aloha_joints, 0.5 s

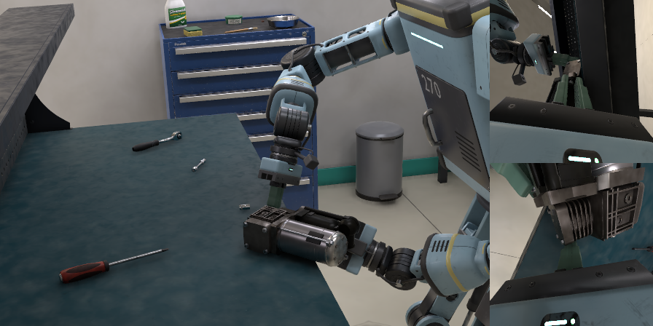R joints 85 32 -93 106 -129 61 -54, 473 -53 38, 30 29 -91, 62 66 42, 0. L joints 10 7 -44 79 24 48 34, 381 -5 8, 84 -40 37, 51 33 -79, 14. Torso joints 468. Base. Camera 712 1391 697, -12 -93 -34, -99 15 -5
[0.180, 0.125, -0.776, 1.375, 0.422, 0.836, 0.589, 0.12, 1.486, 0.554, -1.629, 1.854, -2.253, 1.058, -0.950, 0.00, 0.468, 0.000, 0.000, 0.000]

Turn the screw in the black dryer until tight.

[0.119, 0.055, -0.643, 1.372, 0.214, 0.800, 0.068, 0.00, 1.484, 0.554, -1.629, 1.854, -2.254, 1.056, -0.950, 0.00, 0.468, 0.000, 0.000, 0.000]
